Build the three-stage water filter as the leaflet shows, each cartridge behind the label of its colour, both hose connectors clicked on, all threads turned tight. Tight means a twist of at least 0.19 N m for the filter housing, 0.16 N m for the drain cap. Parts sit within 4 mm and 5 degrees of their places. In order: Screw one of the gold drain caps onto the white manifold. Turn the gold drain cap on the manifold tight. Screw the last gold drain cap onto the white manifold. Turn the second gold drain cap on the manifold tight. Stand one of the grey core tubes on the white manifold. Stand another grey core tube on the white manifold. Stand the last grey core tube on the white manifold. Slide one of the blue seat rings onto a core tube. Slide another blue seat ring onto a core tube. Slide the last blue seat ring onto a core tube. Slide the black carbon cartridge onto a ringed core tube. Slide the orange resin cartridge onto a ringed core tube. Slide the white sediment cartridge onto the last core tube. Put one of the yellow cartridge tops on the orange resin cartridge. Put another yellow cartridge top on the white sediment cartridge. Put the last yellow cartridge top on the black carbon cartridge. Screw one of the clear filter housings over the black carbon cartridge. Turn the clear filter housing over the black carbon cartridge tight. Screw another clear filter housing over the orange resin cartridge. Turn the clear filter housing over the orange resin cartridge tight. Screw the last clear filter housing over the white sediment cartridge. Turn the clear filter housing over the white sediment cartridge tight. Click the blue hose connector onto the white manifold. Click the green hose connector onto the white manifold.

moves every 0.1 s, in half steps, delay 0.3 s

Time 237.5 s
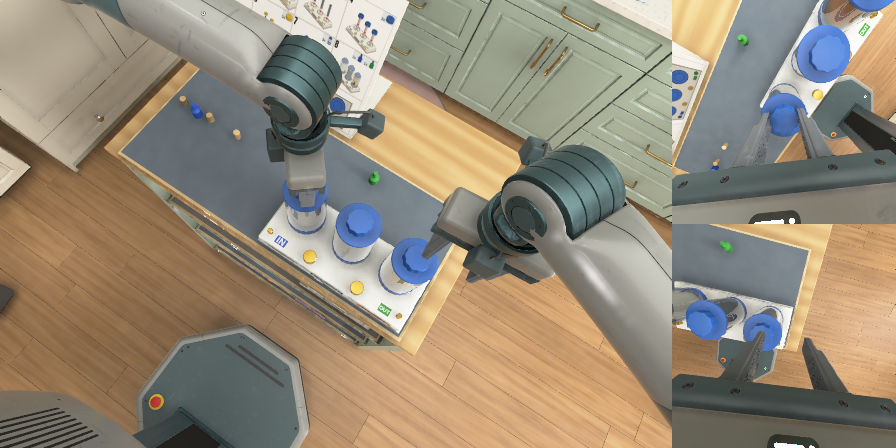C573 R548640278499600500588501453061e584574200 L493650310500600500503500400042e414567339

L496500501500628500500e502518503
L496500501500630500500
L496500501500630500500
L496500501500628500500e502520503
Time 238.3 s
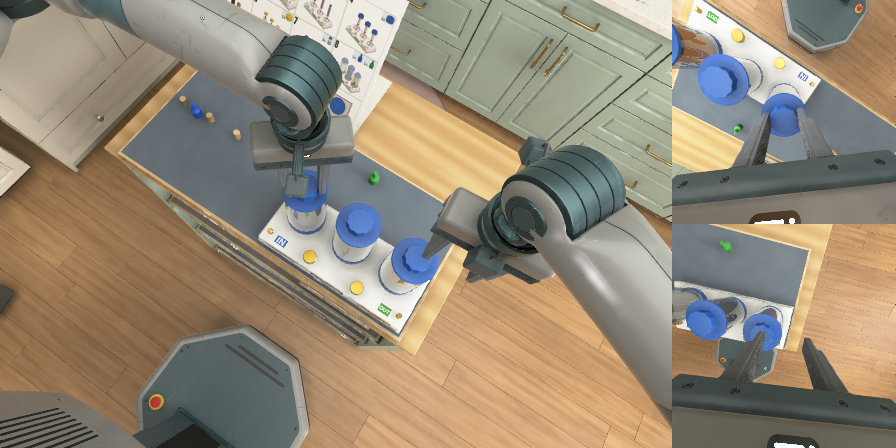C573 R548640278499600500588501453061e584574200 L493650310500600500400500497042e413575341

L497500500500628500500
L497500500500628500500e500518503
L497500500500630500500
L497500500500624500500
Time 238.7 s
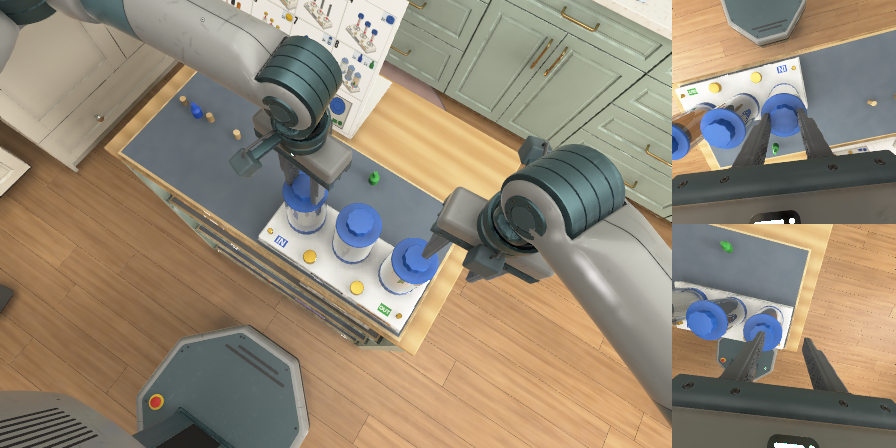C573 R548640278499600500588501453061e584573200 L493650310500600500427500569042e413577341

L497500500500592500500
hold
hold
hold
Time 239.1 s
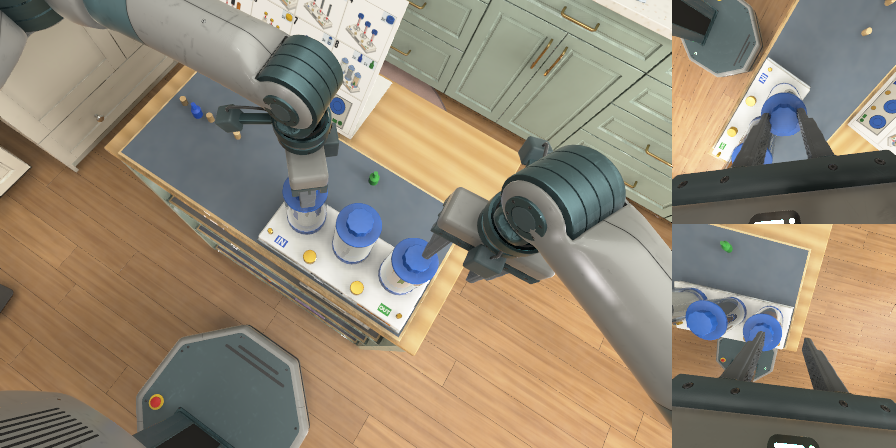C573 R548640278499600500588501453061e584574200 L493650310500600499491501600043e413580341

L496500501502506499500
hold
hold
L497500500502504499520
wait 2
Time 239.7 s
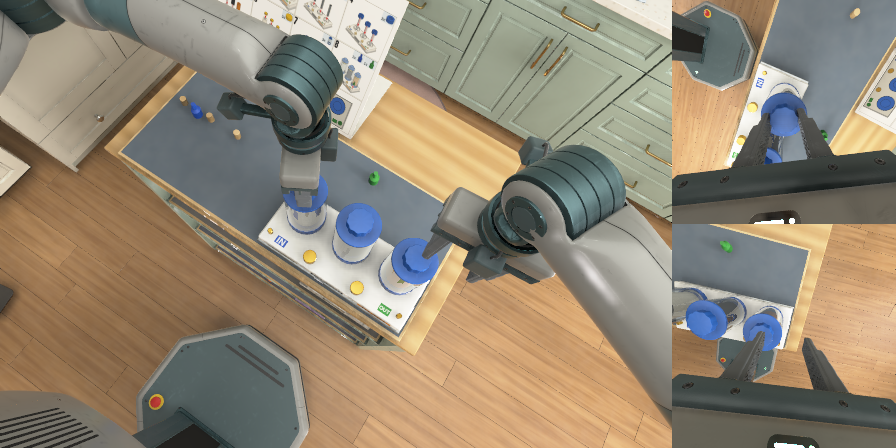C573 R548640278499600500588501453061e584574200 L493650310500600499503501600042e413581342

hold
L496492498
L493462500500498500500e498472497
L486432508500490500500
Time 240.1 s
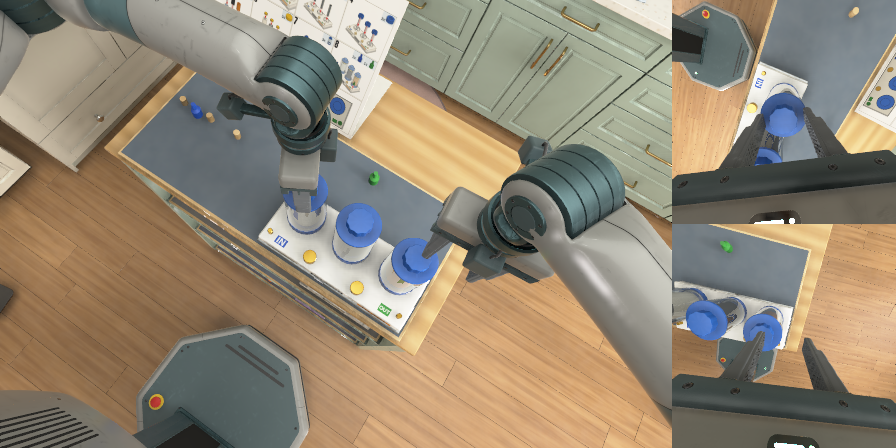C573 R548640278499600500588501453061e584574200 L493650311500600500505500600062e413581342

L469422529500466500500
L446438548500442500500
L425470570500420500500
L412500582498406501500e402498519
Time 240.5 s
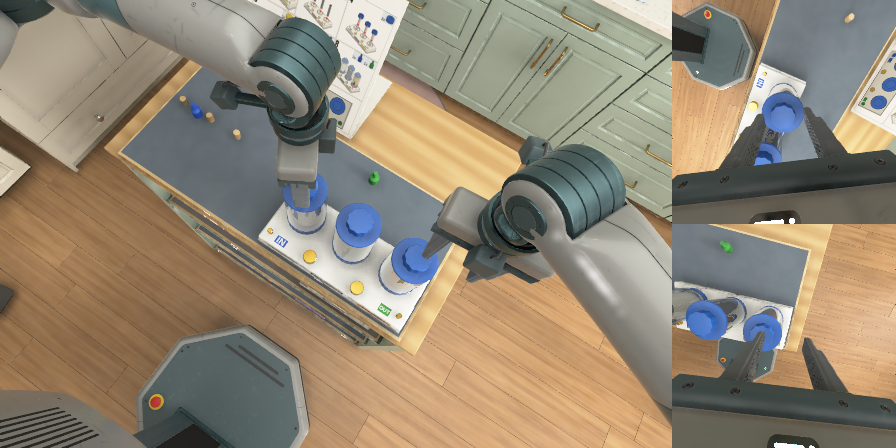C573 R548640278499600500588501453061e584574200 L492643311500600500501500600062e412577341

R496498501 L407526586498400501500e398508517
L407538586500398500500
L410550583500400500500
L410556583501402502500
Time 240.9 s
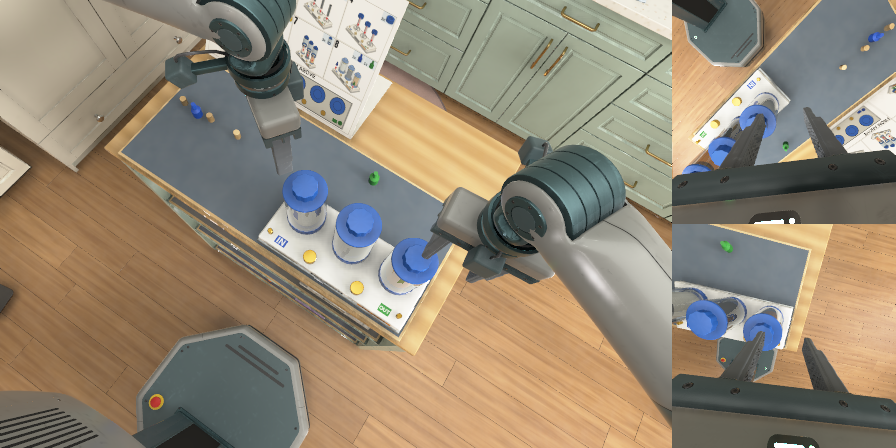C573 R548640278499600500588501453061e584574200 L479639324500600500454500589062e399573344

L410562583501402502500
L412566582501402502500e420534501
L412568582500402500500e422532497
L413570581500404500500
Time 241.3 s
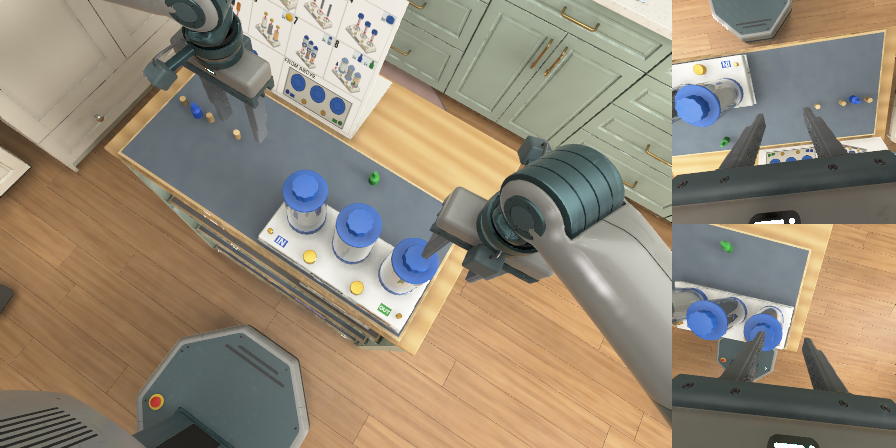C573 R548640278499600500588501453061e584574200 L464648339500600499412501547062e381577346

L413572581501404502500
L415572580501406502500
L417574579501408502500
L419574575503410500500e453534491
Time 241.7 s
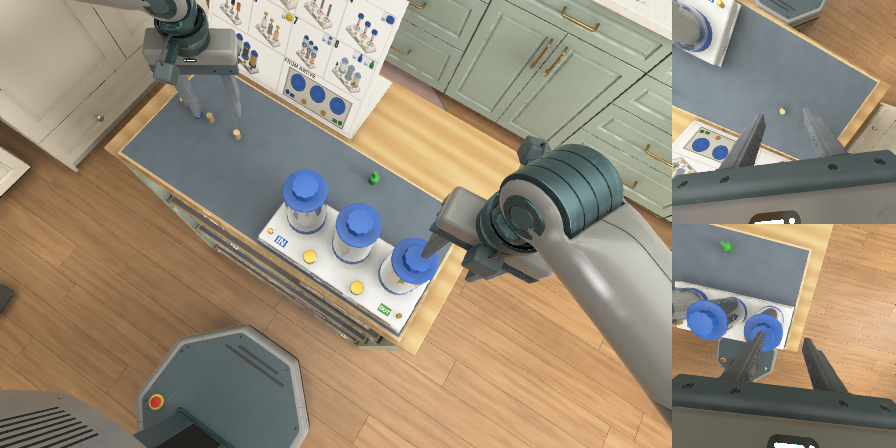C573 R548640278500600500588501453061e584574200 L449660353500600499401500489062e365583346

L428566564503422500500
L443552551503438500500
L466532531500462500500
hold
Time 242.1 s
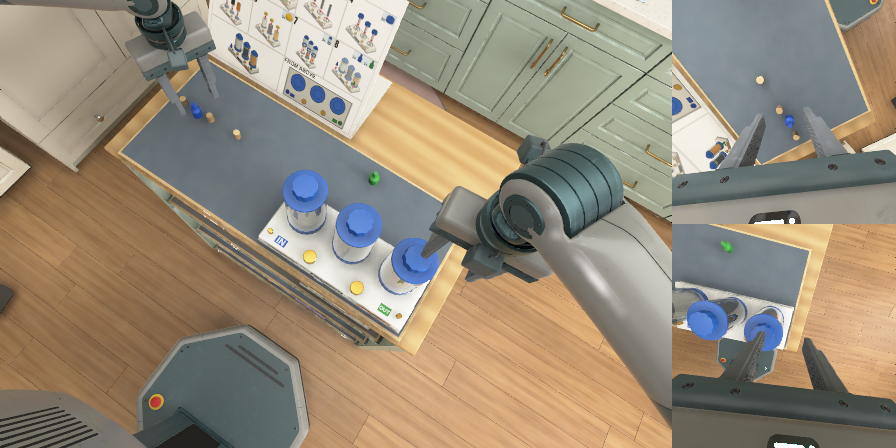C573 R548640278500600500588501453061e584574200 L434674367500600499422500437062e354590344

hold
L500498497
hold
hold
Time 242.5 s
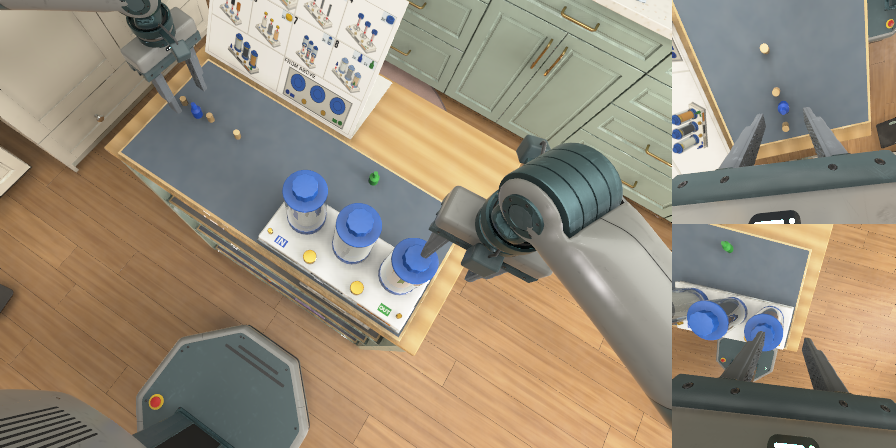C573 R548640278500600500588501453061e584574200 L428679373500600499438499421062e350593343

hold
L500498497
L502498496
hold
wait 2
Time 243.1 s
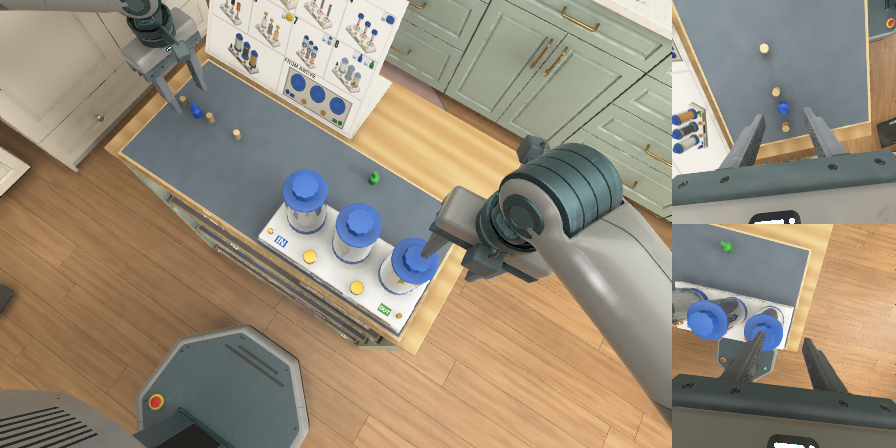C573 R548640278500600500588501453061e584574200 L428679373500600499438500421062e350594343

L499510496500500500478
L500526497
L500544497
L499554498
L499556498
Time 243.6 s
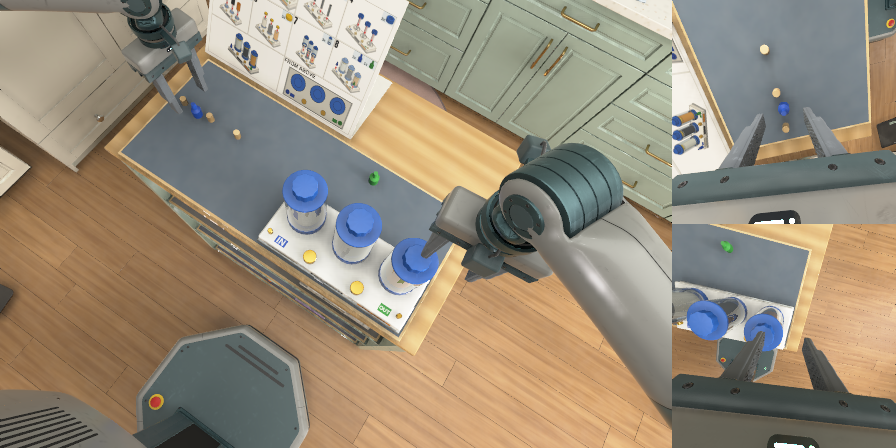C573 R548640278500600500588501453061e584574200 L429680373500600499438500421053e351594343

L499548498
L500530497
hold
hold
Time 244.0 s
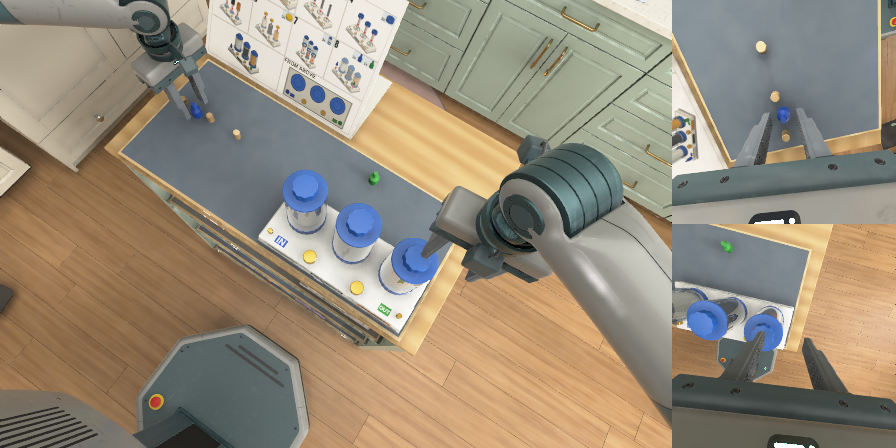C573 R548640278500600500588501453061e584574200 L429689373500600499438499421040e352598343

hold
R499498498500500500478 L499498498502500499460
hold
hold
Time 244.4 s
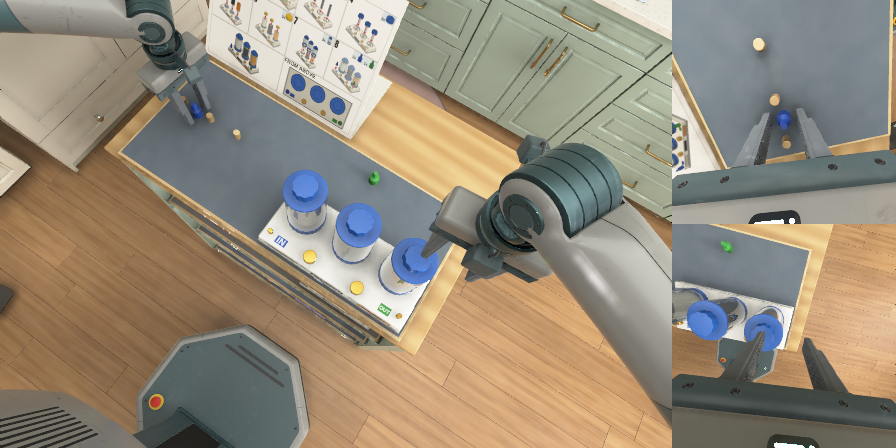C573 R548640278500600500588501453061e584574200 L429693373500600499438499421040e353600343

hold
R497498502 L499492496
R489502531500496500500 L504464489501496502500e504480502
R475504567500494500500 L511434479501490502500e501466502
